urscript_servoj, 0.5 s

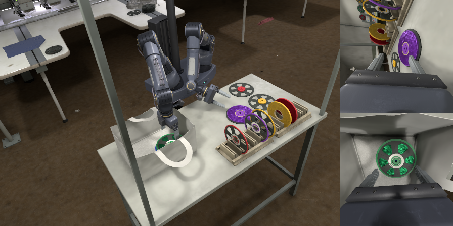R joints 24 26 -12 84 -13 59 -115, 432 -495 110, 0 0 -100, 100 -7 0, 103. L joints -66 72 -11 100 96 -68 -117, 454 -70 65, 84 39 -37, -32 -19 -93, 72. Torso joints 521. Base. Camera 1232 -1085 1051, -62 47 -63, 67 73 -11
servoj([0.4249, 0.4506, -0.2062, 1.4676, -0.2268, 1.0359, -2.0032]) # right
rq_move(16) # right
servoj([-1.1466, 1.2513, -0.1951, 1.7413, 1.6809, -1.1829, -2.0335]) # left
rq_move(89) # left
set_torso([0.521])
set_base([0.000, 0.000, 0.0000])

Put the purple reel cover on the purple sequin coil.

servoj([0.3721, 0.3455, -0.1895, 1.3280, -0.2408, 1.2940, -1.9973]) # right
servoj([-1.0842, 1.1498, -0.2091, 1.7544, 1.5624, -1.0275, -1.7681]) # left
rq_move(191) # left
set_base([0.000, 0.000, 0.0001])
